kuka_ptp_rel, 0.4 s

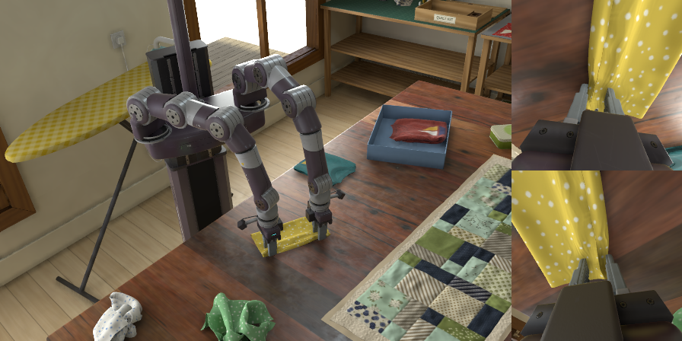R joints -32 84 -2 79 5 22 -58, 427 48 15, -6 1 -100, 99 -9 -6, 32. L joints 6 64 32 68 -2 18 -99, 446 233 14, -6 1 -100, -99 10 6, 32. Torso joints 853. Base. Camera 1606 -467 1214, -76 32 -56, 44 90 -9

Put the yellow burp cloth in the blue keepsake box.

R: PTP_REL {A1 -0.41, A2 -0.43, A3 0.34, A4 0.77, A5 -0.13, A6 -0.77, A7 0.95}
R: GRIP(24.0)
L: PTP_REL {A1 0.18, A2 -0.24, A3 0.24, A4 0.43, A5 0.33, A6 -0.20, A7 -0.45}
L: GRIP(23.9)
